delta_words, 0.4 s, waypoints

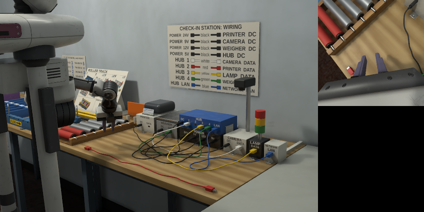R -246 444 1611, -14 86 49, 96 0 27, 27. Base. Camera 523, -1 21 98, 100 4 0

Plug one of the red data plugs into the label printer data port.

R left 49 down 7 near 72 ccw 25 B500500500
